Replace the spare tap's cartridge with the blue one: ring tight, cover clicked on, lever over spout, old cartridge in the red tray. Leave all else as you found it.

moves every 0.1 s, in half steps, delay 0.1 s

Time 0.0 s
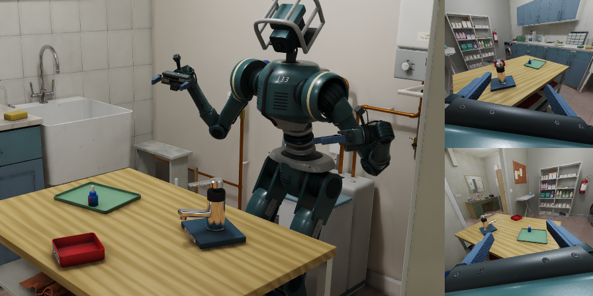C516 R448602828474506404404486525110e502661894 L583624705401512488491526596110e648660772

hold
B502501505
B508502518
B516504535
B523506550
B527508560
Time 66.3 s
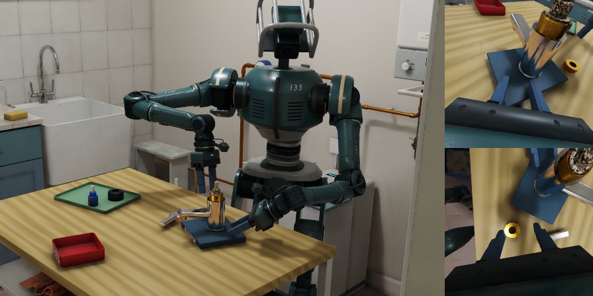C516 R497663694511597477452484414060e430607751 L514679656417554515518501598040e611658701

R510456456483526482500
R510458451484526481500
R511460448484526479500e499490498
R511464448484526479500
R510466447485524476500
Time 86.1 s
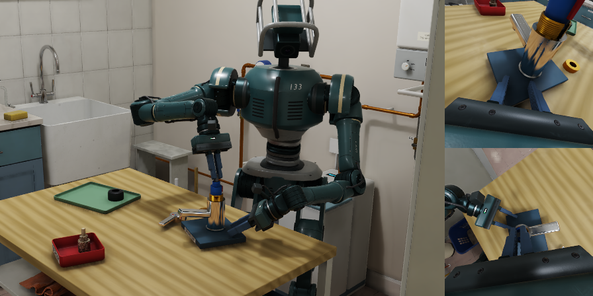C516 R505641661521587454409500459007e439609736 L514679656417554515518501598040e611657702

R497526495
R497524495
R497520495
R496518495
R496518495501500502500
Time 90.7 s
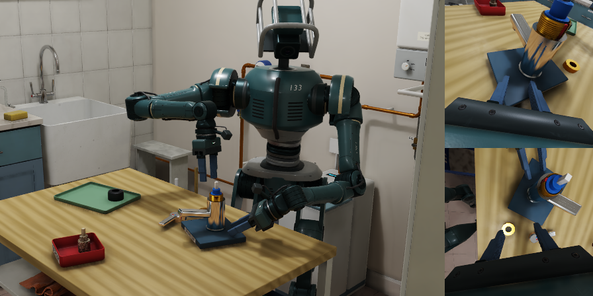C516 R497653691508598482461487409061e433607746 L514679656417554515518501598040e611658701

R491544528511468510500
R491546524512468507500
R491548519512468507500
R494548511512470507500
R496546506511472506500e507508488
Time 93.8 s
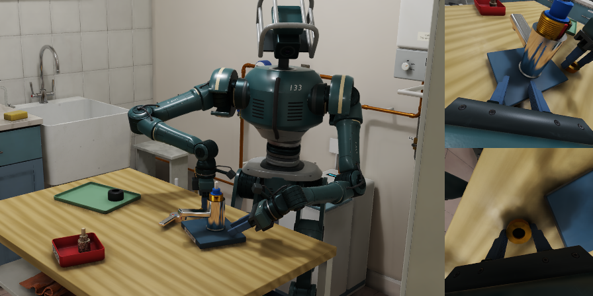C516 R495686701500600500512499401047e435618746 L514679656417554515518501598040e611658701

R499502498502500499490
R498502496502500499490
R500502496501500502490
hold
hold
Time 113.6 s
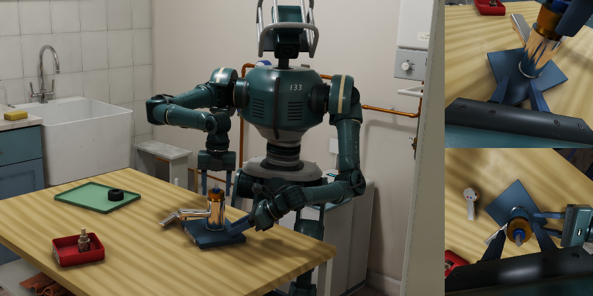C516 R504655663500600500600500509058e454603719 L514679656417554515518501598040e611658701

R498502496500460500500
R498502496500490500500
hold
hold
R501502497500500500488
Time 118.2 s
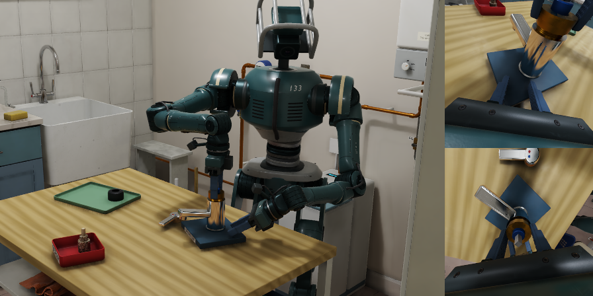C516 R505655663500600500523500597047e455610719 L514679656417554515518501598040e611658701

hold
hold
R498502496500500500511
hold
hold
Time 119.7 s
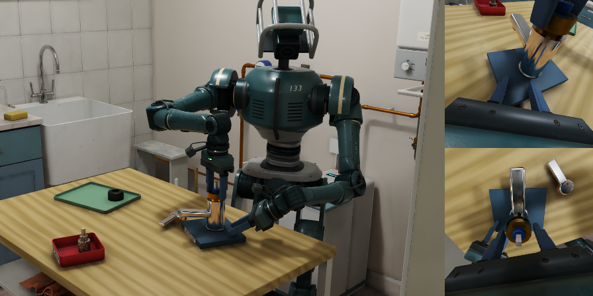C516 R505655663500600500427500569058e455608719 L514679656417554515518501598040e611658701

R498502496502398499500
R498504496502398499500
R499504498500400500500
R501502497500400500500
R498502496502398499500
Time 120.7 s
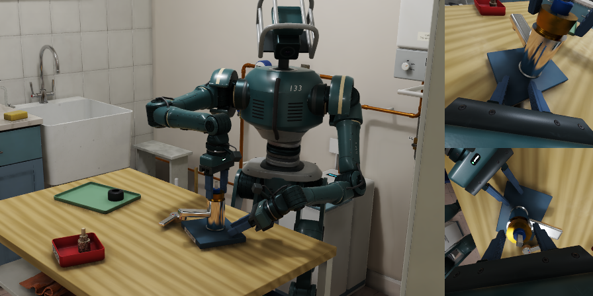C516 R505655663500600500450500413058e455606719 L514679656417554515518501598040e611658701

R498502496500400500500
R498504496502400499500
R501504497502398499500
R501502497502404499500
R498502496502440499500
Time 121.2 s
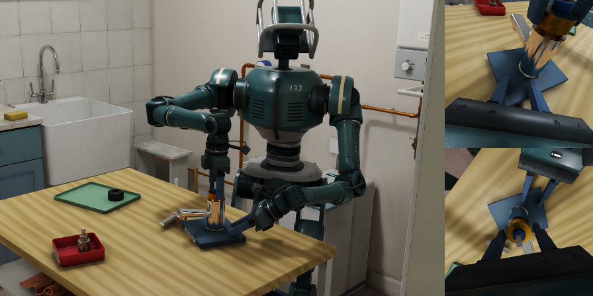C516 R505655663500600500550500413058e454605719 L514679656417554515518501598040e611658701

hold
hold
hold
R498504496500500500489
hold
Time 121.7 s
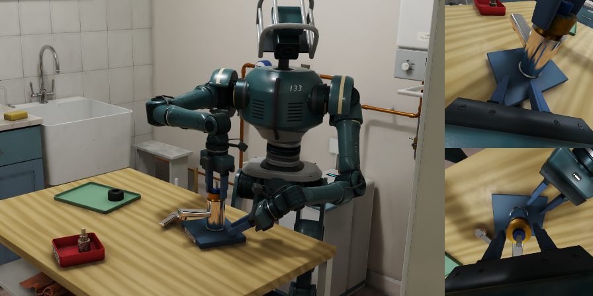C516 R505655663500600500564500423055e454605719 L514679656417554515518501598040e611658701

hold
hold
R498502496500524500497
R498502496500566500500
R500502496500594500496
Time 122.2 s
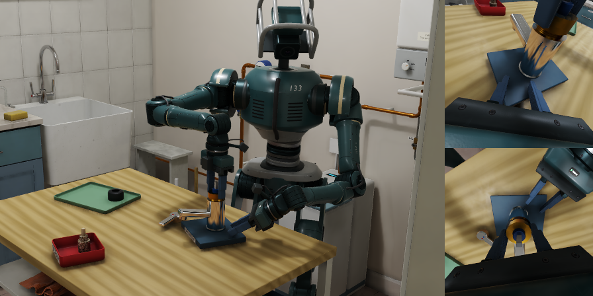C516 R505655663500600500545500411047e454605719 L514679656417554515518501598040e611658701

R500502496500602500509
R500502496500604500500
R498502496498608501500
R498504496500608500500
R500504496500606500500
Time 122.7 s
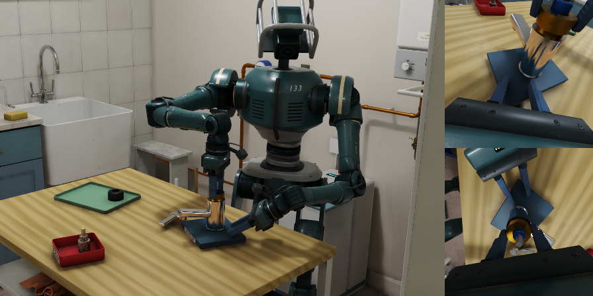C516 R505655663500600500452500412049e455606719 L514679656417554515518501598040e611658701

R498504496500584500506
R499502498500542500500
hold
R498502496500500500508
hold
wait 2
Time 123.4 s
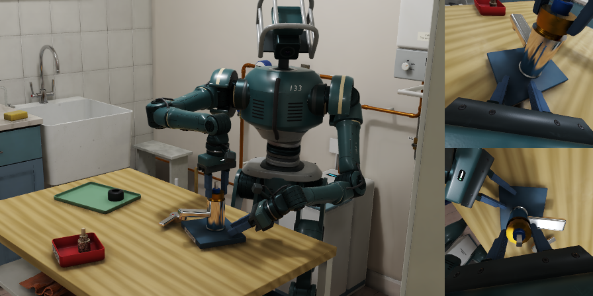C516 R505655663500600500423500436047e455607719 L514679656417554515518501598040e611658701

R499502498500500500490
hold
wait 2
R498502496500510500500
R498502496500530500500e500496500
R498502496500536500500
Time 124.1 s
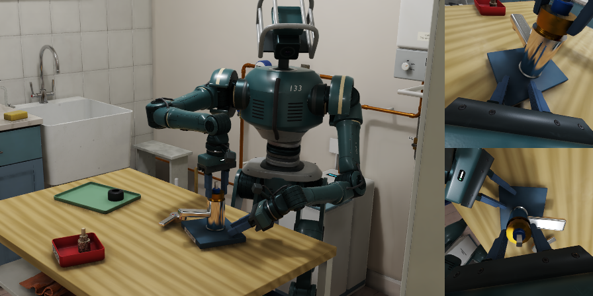C516 R505655663500600500422500437047e455607719 L514679656417554515518501598040e611658701

hold
hold
hold
R499502498500520500500
R499502498500530500500
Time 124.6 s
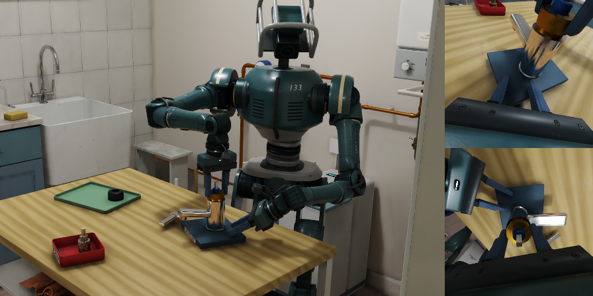C516 R505655663500600500415500448047e455606719 L514679656417554515518501598040e611658701

R500502496501524502500
R500502496
hold
R500502496500508500500
R500502496500510500500
R500502496500520500500
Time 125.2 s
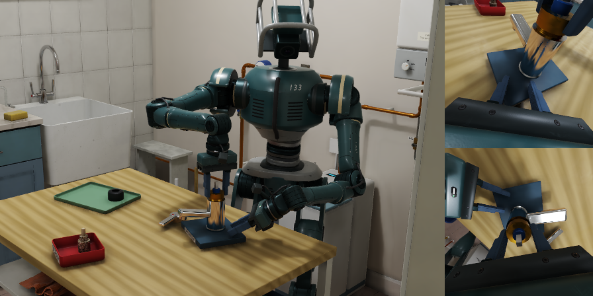C516 R505655663500600500410500456047e455606719 L514679656417554515518501598040e611658701

R500502496500528500500
R499502498500522500500
hold
hold
R499502498500506500510
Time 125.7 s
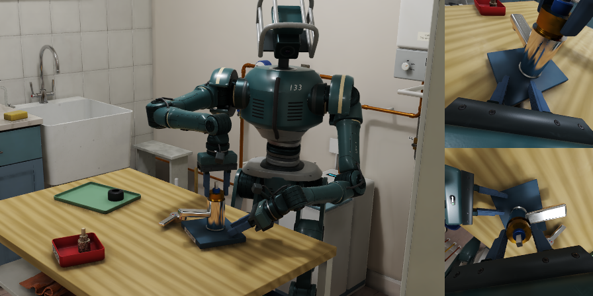C516 R505655663500600500406500467048e455606719 L514679656417554515518501598040e611658701

R499502498500506500508
hold
hold
R498504496502498499500
R500504496502484499500
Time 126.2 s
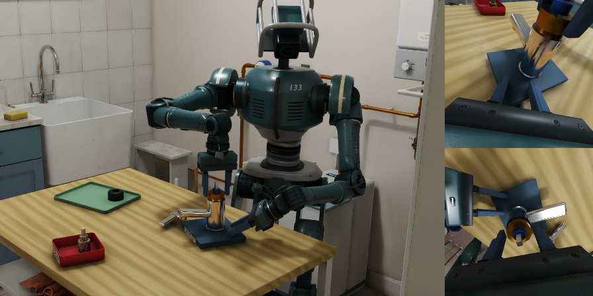C516 R505655663500600500405500468056e455606719 L514679656417554515518501598040e611658701

R500504496502474499500
R498502496500480500500
hold
hold
hold
R498504496500500500460
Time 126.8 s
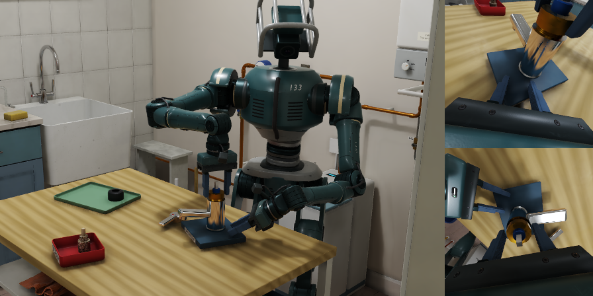C516 R505655663500600500410500456056e455606719 L514679656417554515518501598040e611658701

R498504496500500500460
R499504498502500499460
R499504498502500499490
R499504498502510499490
R499504498500526500490
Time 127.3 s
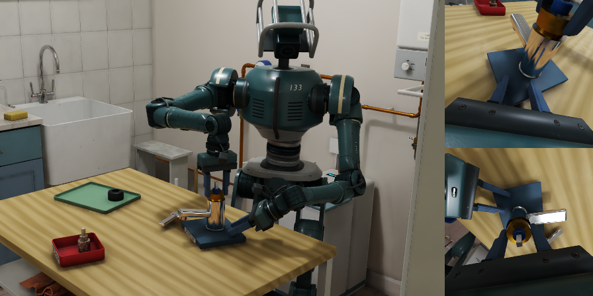C516 R505655663500600500410500456047e455606719 L514679656417554515518501598040e611658701

R500504496500532500500
hold
hold
R499502498
hold
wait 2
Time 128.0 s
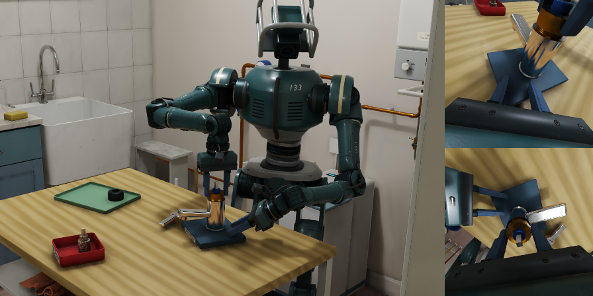C516 R505655662500600500405500468048e455606719 L514679656417554515518501598040e611658701

R499502498502506499521
hold
hold
R500504496
hold
hold
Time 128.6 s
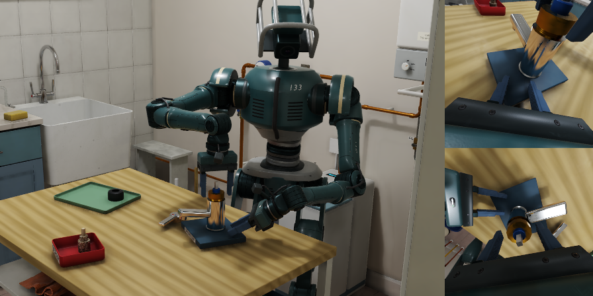C516 R505655663500600500404500470069e455607719 L514679656417554515518501598040e611658701

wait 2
R498502496500500500500
hold
R498492496
R498476496
R498456496
R498438496
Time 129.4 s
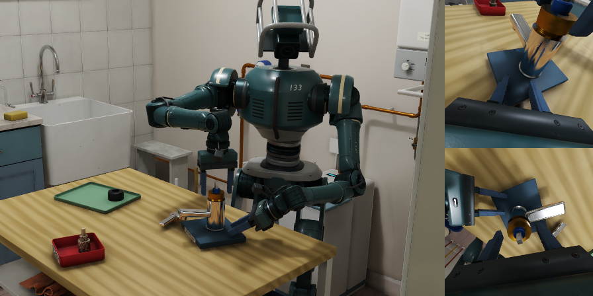C516 R505651663500600500404500471069e455604719 L514679656417554515518501598040e611658701

R486436507498506501500
R459444526495516504500
R434460544494524507500e445476548
R419476553494528507500e434464566
R413490559494528507500e431472579
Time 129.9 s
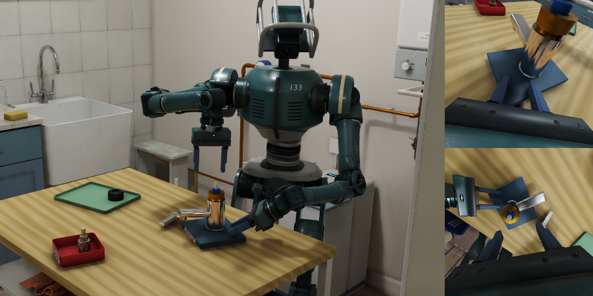C516 R495637670496600496401495484069e444595728 L514679656417554515518501598040e611658701

R413498560492528506500
R412502561492528506500
R413506560492528506500
R413510560492528506500
R413512559492528506500
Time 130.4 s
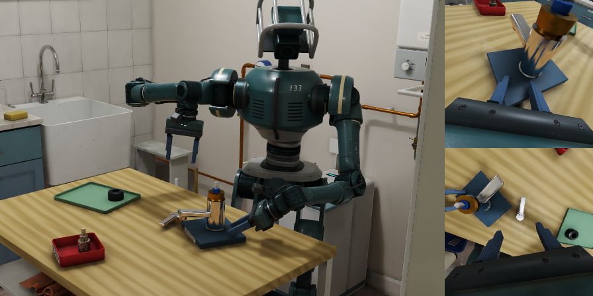C516 R473636686489599490401490508069e432595748 L514679656417554515518501598040e611658701

R413514559491528504500
R413518559491528504500
R414522558491528504500
R414524558488526503500
R414528558488526503500
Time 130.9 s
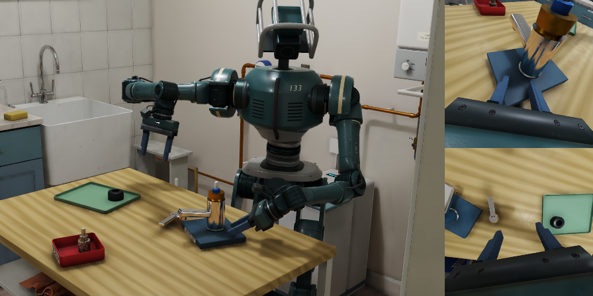C516 R448640704480597484408488538069e424598783 L514679656417554515518501598040e611658701

R416532557488526503500
R420540555488526503500
R422546554488528503500
R424552551486528502500
R429560546486526502500
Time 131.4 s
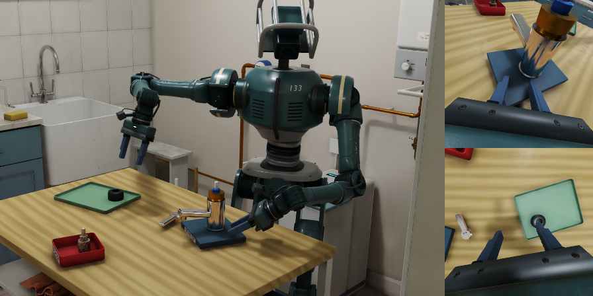C516 R427649719474594479420491559069e428598805 L514679656417554515518501598040e611658701

R439572540486526502500
R455582527485524500500
R472576515489518501500
R486560507494512501500
R496538500
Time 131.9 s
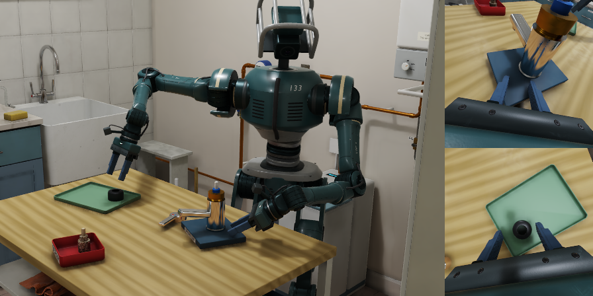C516 R413669729467590473435499576069e433595815 L514679656417554515518501598040e611658701

hold
hold
hold
hold
hold
R498518496500500500503
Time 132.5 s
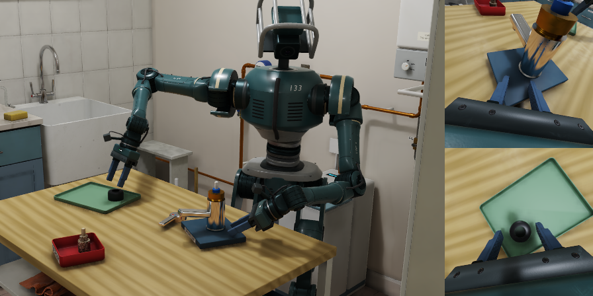C516 R413672730466590473436500577069e433595815 L514679656417554515518501598040e611658701

R499536494
R499548494
R498548496
R499540498
R498528496
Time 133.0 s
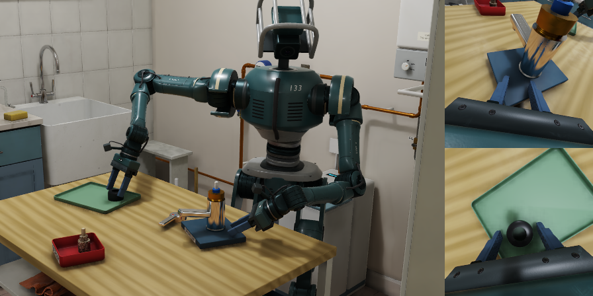C516 R413682729466590472436500577072e430596810 L514679656417554515518501598040e611658701

R498516496
R499506498
hold
hold
hold
R498502496500500500460
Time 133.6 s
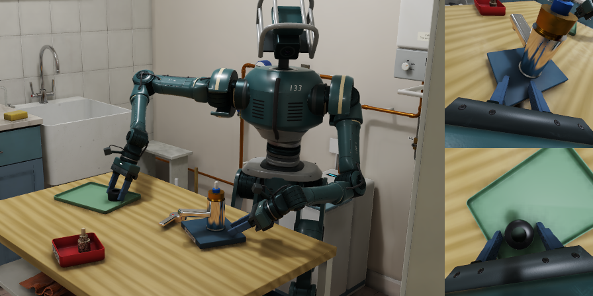C516 R413684729466590472436500577072e430597809 L514679656417554515518501598040e611658701

R498502496500500500460
R499502498502500499460
R499502498502500499460
R498502496500500500490
R498502496500500500490
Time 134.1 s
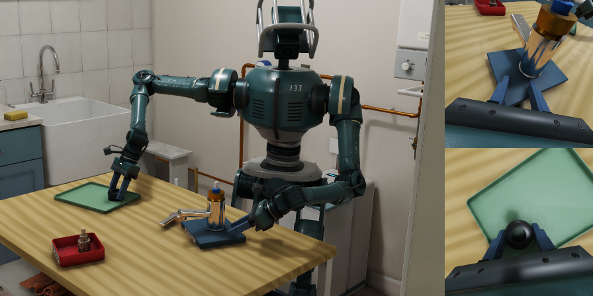C516 R413684729466590472436500577055e430597809 L514679656417554515518501598040e611658701

R499504498500500500490
hold
hold
hold
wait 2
R498490496
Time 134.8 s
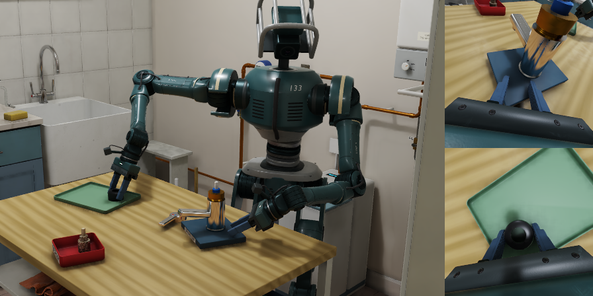C516 R413684729466590472436500577055e430597809 L514679656417554515518501598040e611658701

R500474496
R502452495500498500500e510500526
R506434493502494499500
R515418484502486499500
R528412474502478499500
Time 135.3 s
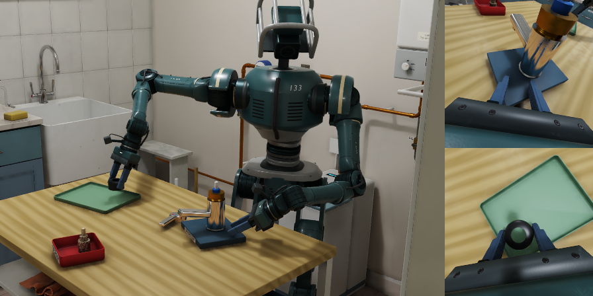C516 R414672728467590471434500575055e432596814 L514679656417554515518501598040e611658701

R544416462500474500500
R557428451500474500500
R566438443500476500500
R571448440502476499500
R575454438502474499500
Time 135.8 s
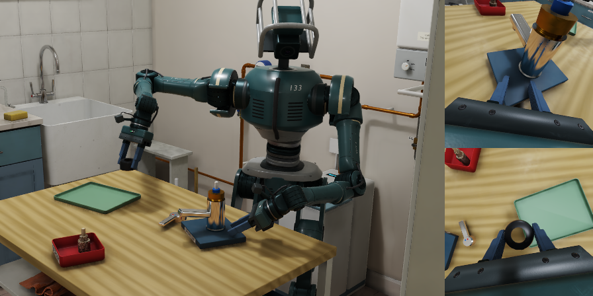C516 R431649716475590464417499556055e430597809 L514679656417554515518501598040e611658701

R576460436499474498500
R578466435499476498500
R580470434500476500500
R583474432500474500500e486502403
R583478432500474500500e494496401 Le501500506
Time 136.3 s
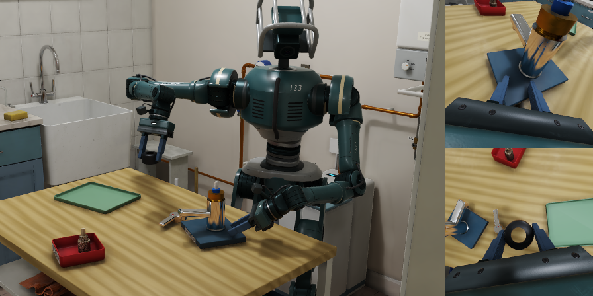C516 R451640700484590460407500537055e425599792 L514679656417554515518501598040e611658701

R581482433500476500500e502496400
R583486432500476500500e507498397
R583488432500474500500e515496400 Le500504504
R585490432500474500500e521496404
R585496432499476498500e530498404
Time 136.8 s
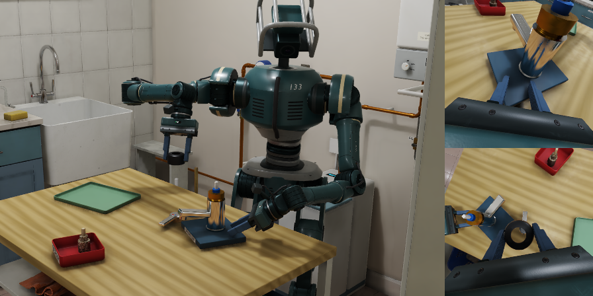C516 R476635681495590457401499511055e428597758 L514679656417554515518501598040e611658702

R586500433501476497500e536500408
R586504433500474500500e541500412
R582510435500474500500e546502419
R577526438500476500500e543506431
R566540447499478498500
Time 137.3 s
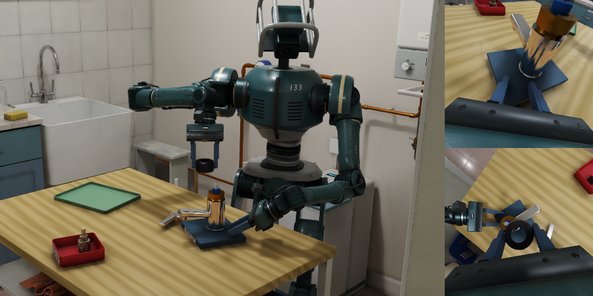C516 R497636666504590457401500490055e436597739 L514679656417554515518501598040e611658702

R538552467499486498500
R511556486
R498548496
R497534499500500500500
hold
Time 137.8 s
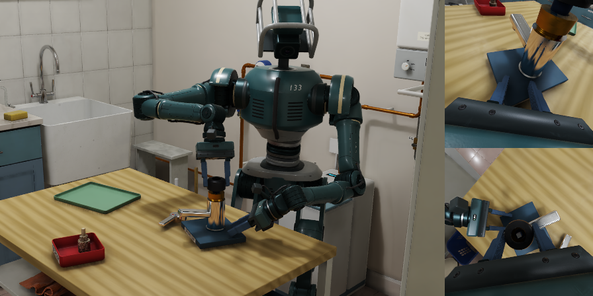C516 R505648661508590457402500482055e442603731 L514679656417554515518501598040e611658702

R498506496
R498504496
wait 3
R497504499
R497508499
R497514499
R499516498
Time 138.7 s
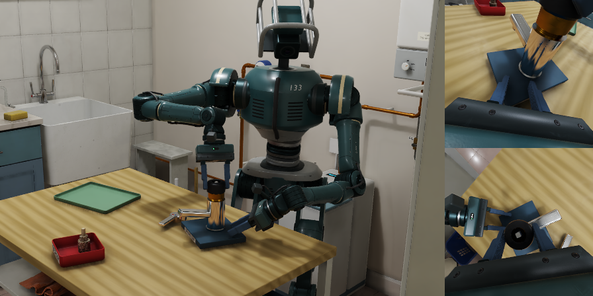C516 R505650661508590457402500482055e441604732 L514679656417554515518501598040e611658702

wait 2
R498502496
hold
R498504496
R498512496
R498522496
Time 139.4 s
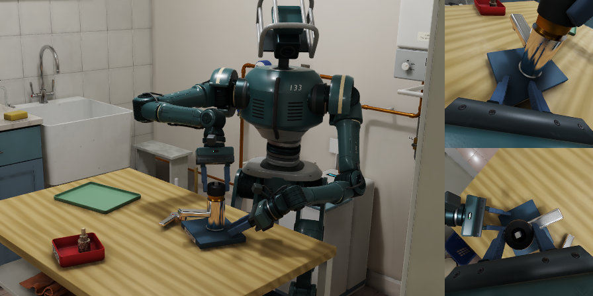C516 R505652661508590457402500482055e441605732 L514679656417554515518501598040e611658702

R498526496
R499526498
R499526498503500501500
R497528499
R497536499
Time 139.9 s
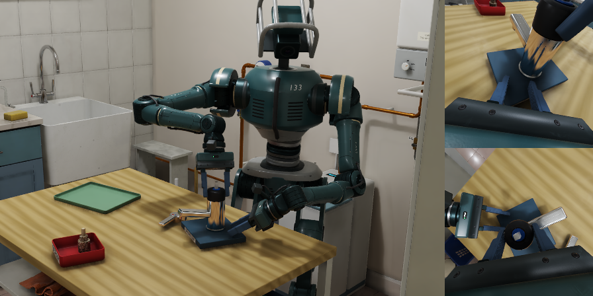C516 R505656661508590457402500482055e442607732 L514679656417554515518501598040e611658702

R497544499507500501500
R497544499
hold
hold
R497534499
R496524497505500502500
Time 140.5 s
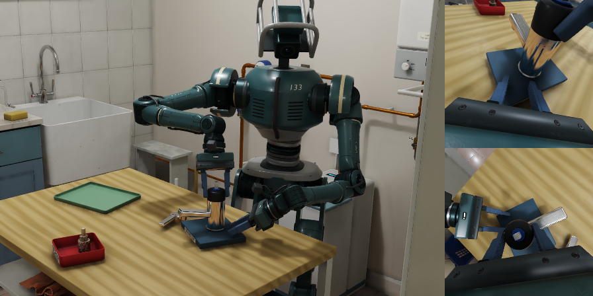C516 R505656661508590456402500482055e442607732 L514679656417554515518501598040e611658702

R496516497504500500500
R496506497
R498502496503500501500
R498498496
hold
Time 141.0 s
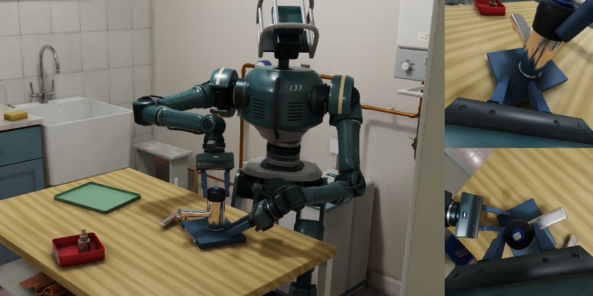C516 R505656661508590457402500482055e441607732 L514679656417554515518501598040e611658702

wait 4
R498500496503500501513
R498502496
hold
R499506498
hold
